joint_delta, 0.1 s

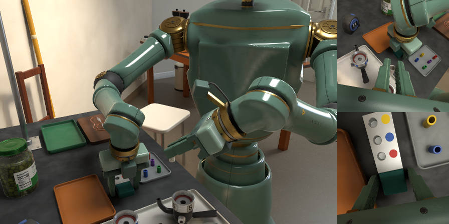R joints 73 30 -65 81 110 -132 47, 554 -222 15, -13 -15 -98, -71 70 -1, 53. L joints 72 5 -39 72 108 -95 162, 599 -72 184, -2 -80 -59, -100 3 0, 11. Torso joints 220. Camera 1059 94 473, -86 -33 -39, -35 94 0

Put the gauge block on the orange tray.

R499502500504500501501456 L500500500500500500500489
